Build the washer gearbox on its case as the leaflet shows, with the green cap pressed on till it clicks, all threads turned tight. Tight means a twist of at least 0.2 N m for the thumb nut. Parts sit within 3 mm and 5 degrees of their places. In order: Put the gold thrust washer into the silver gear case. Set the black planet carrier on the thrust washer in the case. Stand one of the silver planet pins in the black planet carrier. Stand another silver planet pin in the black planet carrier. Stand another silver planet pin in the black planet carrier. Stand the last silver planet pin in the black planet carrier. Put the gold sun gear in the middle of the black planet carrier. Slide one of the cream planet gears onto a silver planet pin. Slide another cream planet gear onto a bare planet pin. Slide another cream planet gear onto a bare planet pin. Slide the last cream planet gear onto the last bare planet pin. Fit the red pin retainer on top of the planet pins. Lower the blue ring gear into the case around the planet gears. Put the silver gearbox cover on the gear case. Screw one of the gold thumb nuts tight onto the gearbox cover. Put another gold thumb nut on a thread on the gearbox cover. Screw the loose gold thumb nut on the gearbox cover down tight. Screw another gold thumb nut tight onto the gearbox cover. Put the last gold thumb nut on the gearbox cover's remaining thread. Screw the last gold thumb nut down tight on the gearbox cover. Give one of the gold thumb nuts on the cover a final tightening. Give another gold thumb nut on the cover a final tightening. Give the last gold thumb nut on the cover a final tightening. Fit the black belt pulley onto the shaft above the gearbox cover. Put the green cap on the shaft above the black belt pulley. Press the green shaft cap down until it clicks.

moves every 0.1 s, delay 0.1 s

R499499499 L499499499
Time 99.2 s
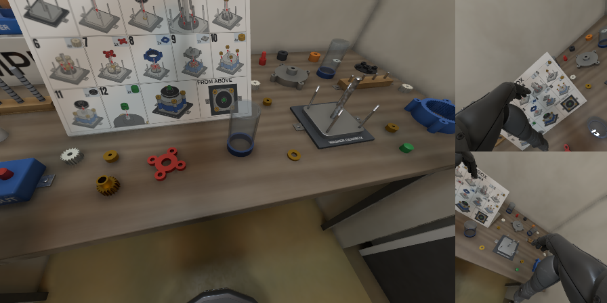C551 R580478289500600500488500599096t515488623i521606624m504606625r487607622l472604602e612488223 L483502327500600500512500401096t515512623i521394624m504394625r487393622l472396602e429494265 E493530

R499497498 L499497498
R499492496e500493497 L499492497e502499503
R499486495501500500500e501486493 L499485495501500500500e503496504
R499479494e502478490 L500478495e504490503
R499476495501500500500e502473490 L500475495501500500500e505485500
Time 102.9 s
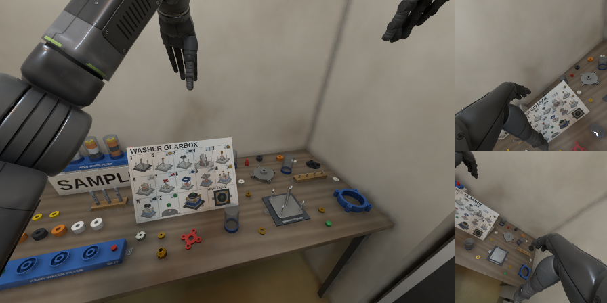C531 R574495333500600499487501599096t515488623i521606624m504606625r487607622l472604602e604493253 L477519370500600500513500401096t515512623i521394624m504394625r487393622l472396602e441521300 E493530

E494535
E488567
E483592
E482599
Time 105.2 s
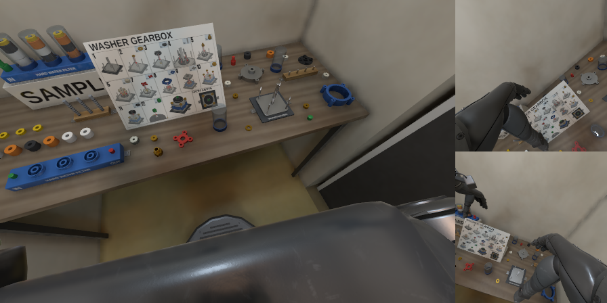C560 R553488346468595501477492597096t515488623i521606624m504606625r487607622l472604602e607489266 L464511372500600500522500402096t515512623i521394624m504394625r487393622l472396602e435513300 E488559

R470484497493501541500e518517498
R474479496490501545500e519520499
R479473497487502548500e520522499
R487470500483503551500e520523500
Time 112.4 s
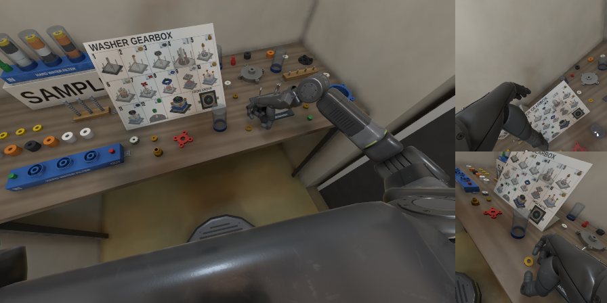C560 R526629356474593475431500573023t516520606i517572608m506543574r490540566l478539559e608596294 L464511372500600500522500402096t515512623i521394624m504394625r487393622l472396602e435513299 E488559

R488518510498508503500
R491513507499505502500
R495507503500503501500
hold
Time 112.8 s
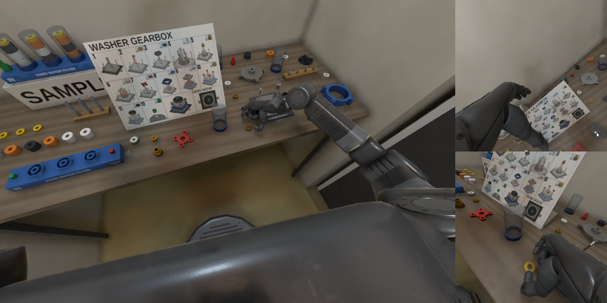C560 R521637360468591475438500579023t516520606i516574607m506543574r490540566l479539560e603601295 L464511372500600500522500402096t515512623i521394624m504394625r487393622l472396602e435513299 E488559

hold
hold
hold
R499503499
R500507499
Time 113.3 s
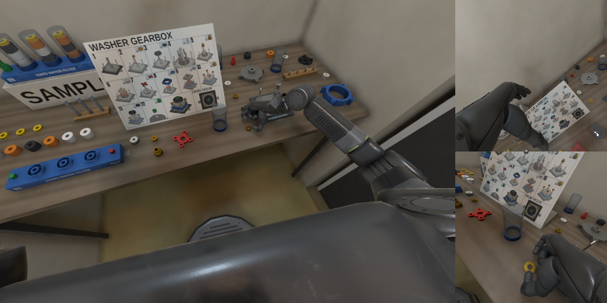C560 R521637360468592475439500579023t516520606i516574607m506543574r490540566l479539560e602602294 L464511372500600500522500402096t515512623i521394624m504394625r487393622l472396602e435513299 E488559

R500513499
R500514499
R499513499
R499510499
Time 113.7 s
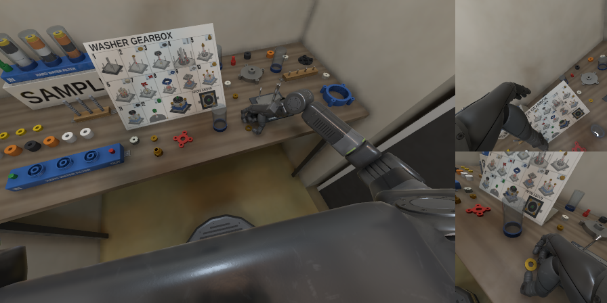C560 R521641360468591475439500579023t516520606i516574607m506543574r490540566l479539560e602603294 L464511372500600500522500402096t515512623i521394624m504394625r487393622l472396602e435513299 E488559

hold
R500502499
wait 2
R499500499
hold
Rt500499501
hold
Ri500500501
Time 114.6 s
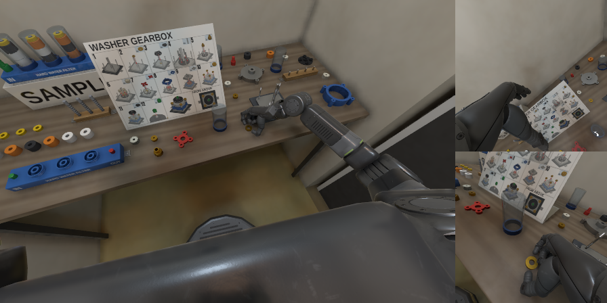C560 R521644360468592475439500579024t517520606i516574607m506543574r490540566l479539560e601604293 L464511372500600500522500402096t515512623i521394624m504394625r487393622l472396602e435513299 E488559

hold
Rt499499500
Rt500505500i500495500
Rt500504500
Ri501495500
Rt500503500i501495500
Rt500503500i501495500
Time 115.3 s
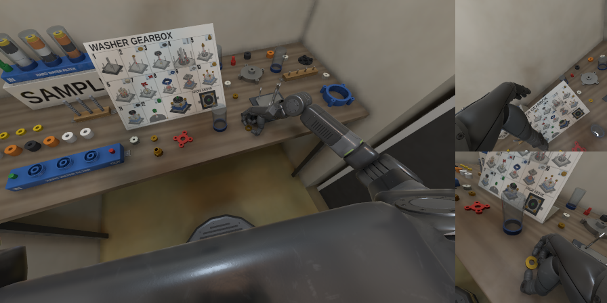C560 R521644360468592475439500579019t517522606i517569608m506543574r490540566l479539560e601604293 L464511372500600500522500402096t515512623i521394624m504394625r487393622l472396602e435513300 E488559

R499500499t500503500i500495500
Rt500503500i500495500
Rt500504500i501495500
Rt499501499i500499499
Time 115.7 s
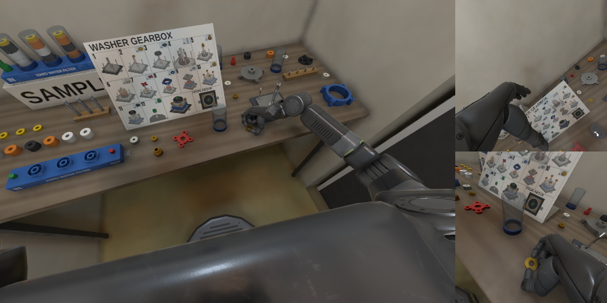C560 R521644360468592475439500579013t518525606i518563608m506543574r490540566l479539560e601604293 L464511372500600500522500402096t515512623i521394624m504394625r487393622l472396602e435513300 E488559

Rt499503499i500497498m500500497r500500497l500500498
Rl501500497
Rt500504499i501495498m500500497r500500497
Rm500500497r500500497l501501497
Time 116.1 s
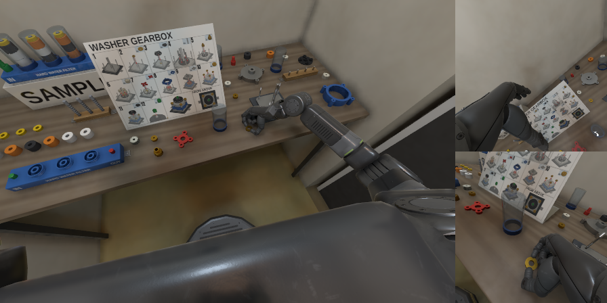C560 R521644360468592476439500579012t518527607i518564608m506543572r490540564l479539558e601604293 L464511372500600500522500402096t515512623i521394624m504394625r487393622l472396602e435513300 E488559

hold
Rm500500497r500500497l500500498
R499499499t499502498m500500497r500500497l500500498
R499492499
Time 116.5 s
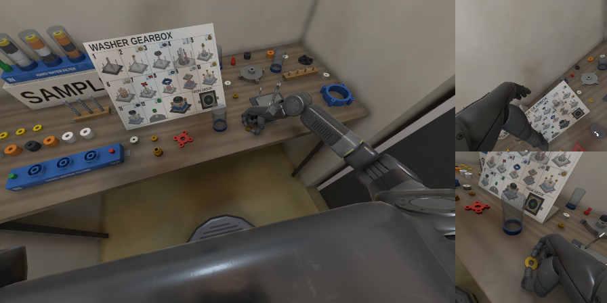C560 R521644360468592476439500579012t519527607i518564608m506543568r490540561l479540555e601604293 L464511372500600500522500402096t515512623i521394624m504394625r487393622l472396602e435513300 E488559

R499482499m500501498r500501498l500501498
R499470499t498501499i500496498l500501499
R500464499m500500501r499502500l500500501
R500461500r499501502
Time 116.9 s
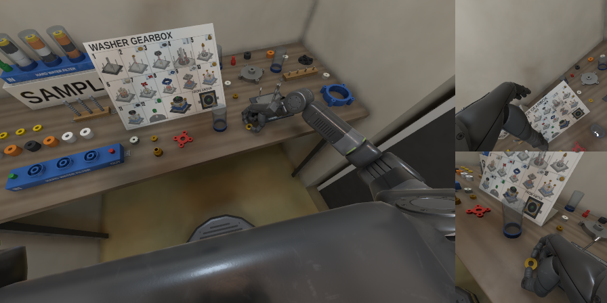C560 R521639360468592475439500579012t518527606i518564608m506544565r490541558l479541552e602602294 L464511372500600500522500402096t515512623i521394624m504394625r487393622l472396602e435513299 E488559

R502461502i501496499m500500502
R508464509500503500500t500501499
R515467516500507500500
R523466525500511500500
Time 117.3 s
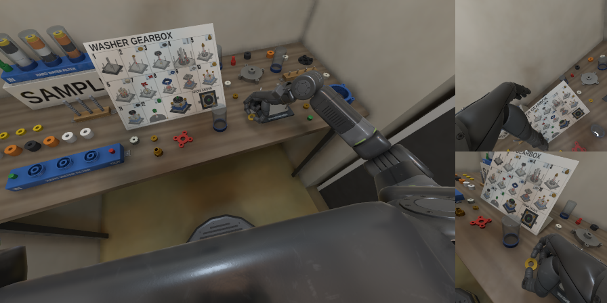C560 R523625362468592476440500580012t517527607i518564608m506544567r490542560l478540554e604598297 L464511372500600500522500402096t515512623i521394624m504394625r487393622l472396602e435513299 E488559

R529464533500513500500
R535468539500516500500
R538475543500518500500
R537485541500517500500
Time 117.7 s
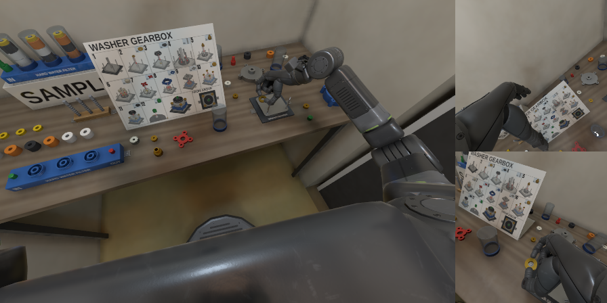C560 R533612374464591481454500589012t517527607i518563608m506544567r490542560l478540554e605592301 L464511372500600500522500402096t515512623i521394624m504394625r487393622l472396602e435513299 E488559

R533491536500515500500
R525500527500511499500
R516505518501508499500
R507506508
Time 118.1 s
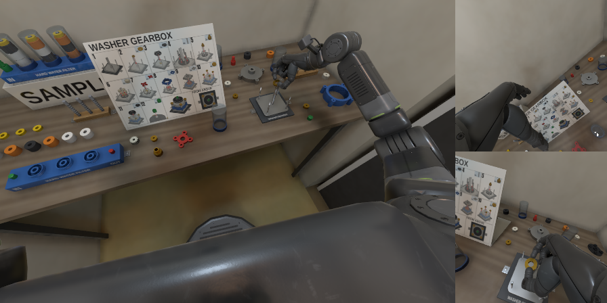C560 R545609389461591488472501596012t517527607i518563608m506544567r490542560l478540554e605588304 L464511372500600500522500402096t515512623i521394624m504394625r487393622l472396602e434513299 E488559

hold
hold
hold
hold
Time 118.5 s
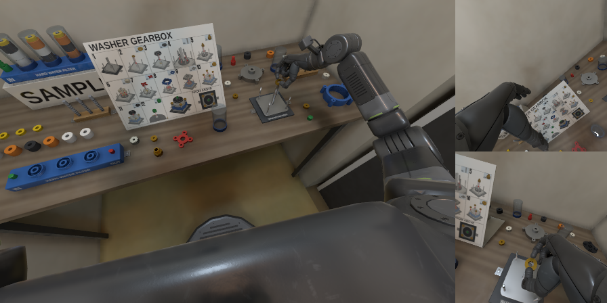C560 R547611391461592490476500597012t517527607i518563608m506544567r490542560l478540554e605589304 L464511372500600500522500402096t515512623i521394624m504394625r487393622l472396602e434513299 E488559

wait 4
R499501499
R499503500500500501500
R499505501
R499505500
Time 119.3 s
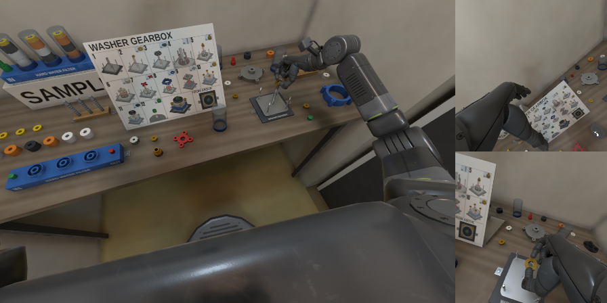C560 R547612391460591490476500597012t517527607i518563608m506544567r490542560l478540554e604589304 L464511372500600500522500402096t515512623i521394624m504394625r487393622l472396602e434513299 E488559

R499505499
R499505499
hold
hold
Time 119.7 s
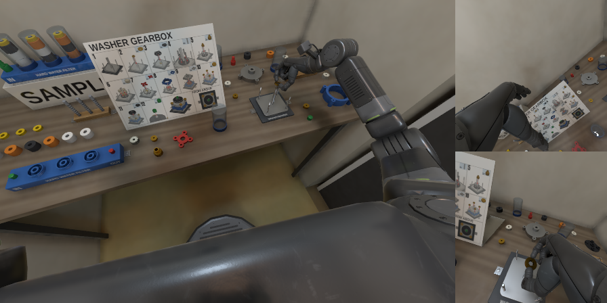C560 R547614392460591490476500597012t518527607i518563608m506544567r490542560l478540554e604590304 L464511372500600500522500402096t515512623i521394624m504394625r487393622l472396602e434513299 E488559

R499499499
hold
Rt500502499l501500501
R499497499i500497498l501500500
R499493499t500503499i500496498m500500499r500500499
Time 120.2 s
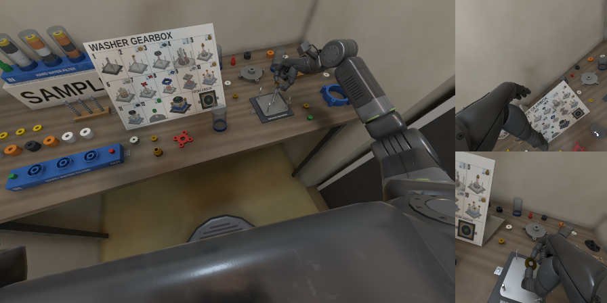C560 R547614392460591490476500597011t518527606i518563608m506544567r490542560l479540554e604590304 L464511372500600500522500402096t515512623i521394624m504394625r487393622l472396602e434513299 E488559

R499490500m500500498l500501498
R499489500t500501499i501496498
Rt500499500i501497498m501500500l501500500
R499496498m500500501r500500501l501499501
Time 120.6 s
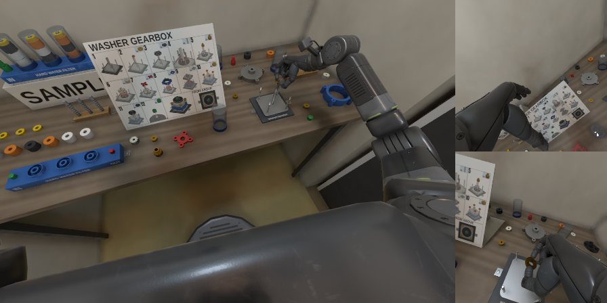C560 R547612392460591490476500597010t518528606i518563609m506544566r490542559l478541553e604589304 L464511372500600500522500402096t515512623i521394624m504394625r487393622l472396602e434513299 E488559

R499498498t499500500i500496498m500500502
Rl500500501
hold
hold
R499500498499500500500
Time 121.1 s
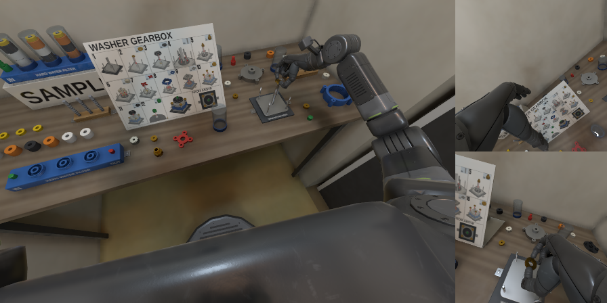C560 R547611392460591490476500597012t518527607i518563608m506544568r490542560l478540554e604589304 L464511372500600500522500402096t515512623i521394624m504394625r487393622l472396602e434513299 E488559

R500502497
R500504498
R500505498
R499504499
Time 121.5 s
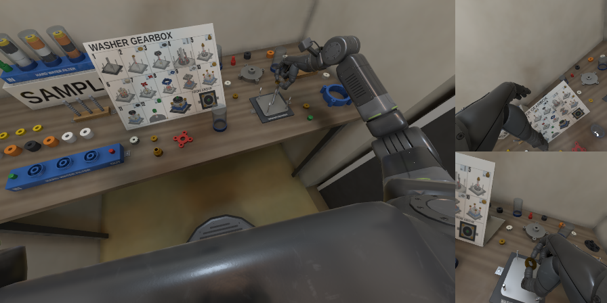C560 R547612391460591489476501597012t518527607i518563608m506544568r490542560l478540554e604589304 L464511372500600500522500402096t515512623i521394624m504394625r487393622l472396602e434513299 E488559

R499504499
hold
hold
hold
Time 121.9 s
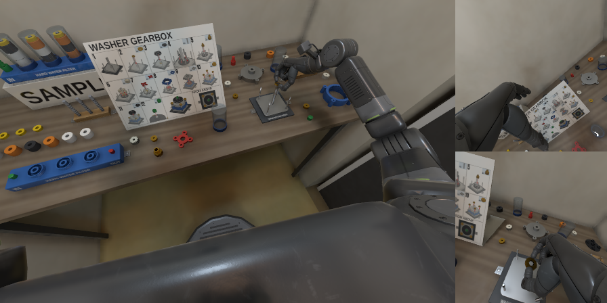C560 R547614391460591489476501597012t518527606i518563608m506544568r490542560l478540554e604590304 L464511372500600500522500402096t515512623i521394624m504394625r487393622l472396602e434513299 E488559

R500495498
R500491498
R499489498501501501500
R499491499
hold
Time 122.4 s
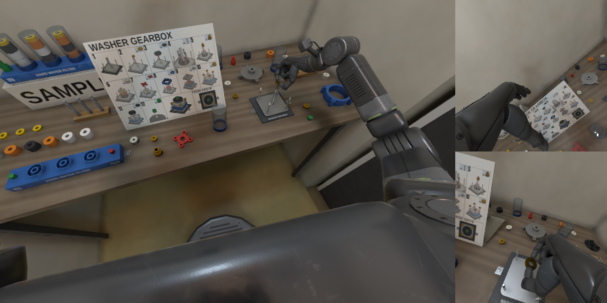C560 R547612391460591490476500597012t518527607i518563608m506544568r490542560l478540554e604589304 L464511372500600500522500402096t515512623i521394624m504394625r487393622l472396602e434513299 E488559

R500497499
hold
hold
R499500500
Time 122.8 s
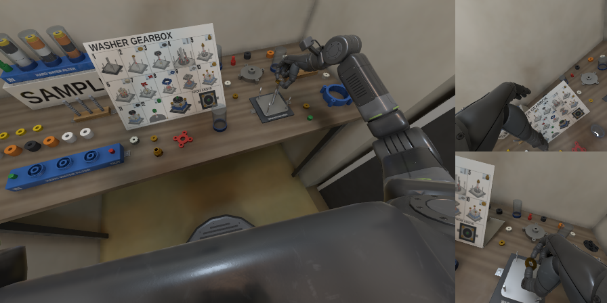C560 R547611391459591490476500597012t518527607i518563608m506544568r490542560l478540554e605589304 L464511372500600500522500402096t515512623i521394624m504394625r487393622l472396602e434513299 E488559

R498502501
R498504500500499500500
R499504499
R499504499
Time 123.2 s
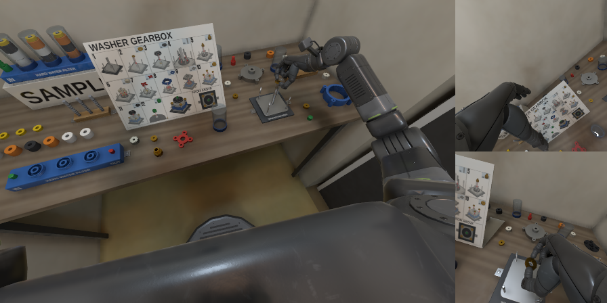C560 R547612392459591490476500597012t518527607i518563608m506544568r490542560l478540554e604590304 L464511372500600500522500402096t515512623i521394624m504394625r487393622l472396602e434513299 E488559

R499504499
hold
hold
hold
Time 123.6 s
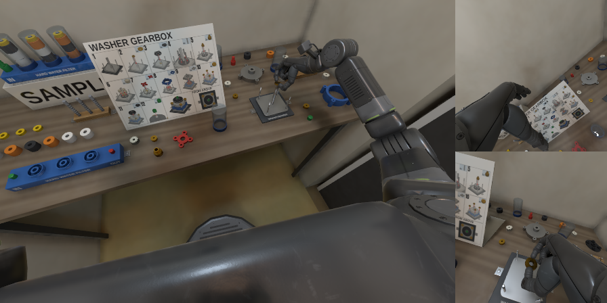C560 R547614392459591490476500597011t518527606i518563608m506544568r490542560l478540554e604590304 L464511372500600500522500402096t515512623i521394624m504394625r487393622l472396602e434513299 E488559

hold
hold
R500495500t499502499
R500491500
R499489499i501496498m500500499r500500499l500500499
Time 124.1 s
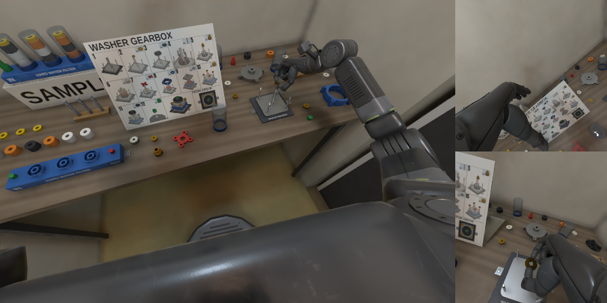C560 R547614392459591490476500597011t518527606i518562608m506544568r490542560l478540554e604590304 L464511372500600500522500402096t515512623i521394624m504394625r487393622l472396602e434513299 E488559

R499491499
R499494498t499500500i501496498
Rl501500501
Rm500500501r500500501
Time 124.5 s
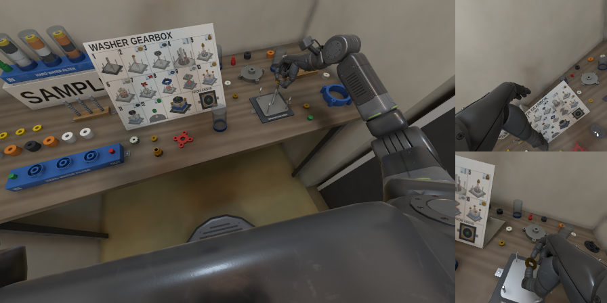C560 R547611392459591490476500597011t518527606i518563608m506544567r490541559l478540553e604589304 L464511372500600500522500402096t515512623i521394624m504394625r487393622l472396602e434513299 E488559

Rt500501499i500497498
hold
R499500498
R499501496
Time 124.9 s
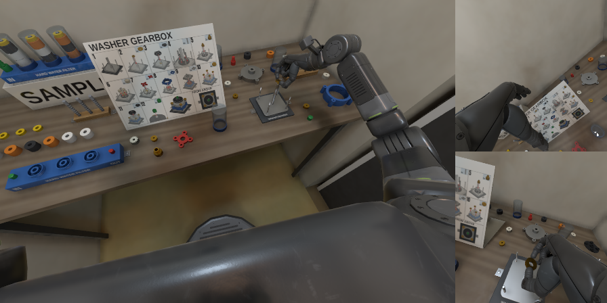C560 R547611392459591490476500597012t517527606i518563608m506544568r490541560l479540554e604589304 L464511372500600500522500402096t515512623i521394624m504394625r487393622l472396602e434513299 E488559

R500503496
R500503497
R500504498
R499505498
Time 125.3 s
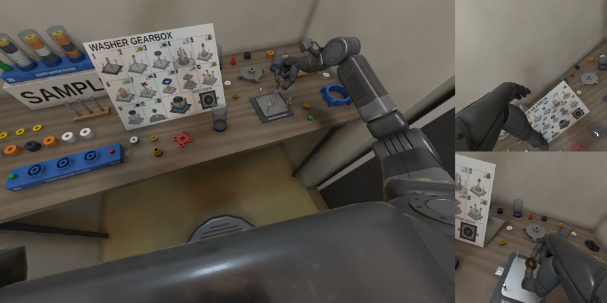C560 R547612391459591490476500597012t518527606i518563608m506544568r490542560l479540554e605590303 L464511372500600500522500402096t515512623i521394624m504394625r487393622l472396602e434513299 E488559

R499505498
hold
hold
Ri501495498
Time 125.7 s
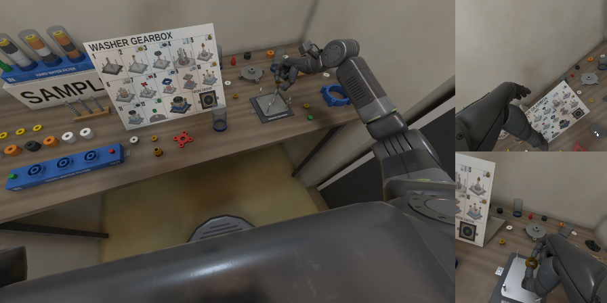C560 R548614391459591490476500597012t518527606i518564608m506544568r490542560l479540554e605590303 L464511372500600500522500402096t515512623i521394624m504394625r487393622l472396602e435513299 E488559

R499499498t500501500m500500499r500500499
R499499498t500502500i501494498m500500498l500500499
R499502499r500501498
R499507500m500500498l500501498
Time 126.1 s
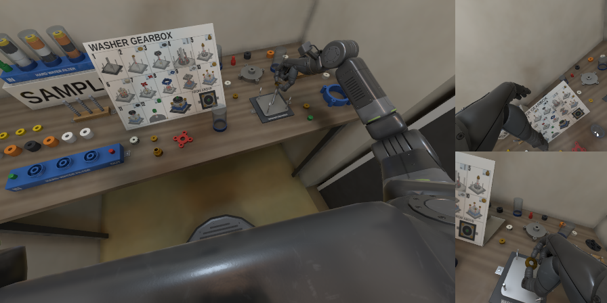C560 R547614391459591490476500597011t518528606i518564608m506544567r490542560l479540554e604591303 L464511372500600500522500402096t515512623i521394624m504394625r487393622l472396602e434513299 E488559

R499512500
R499517499r500500499
R499525499
R499528499
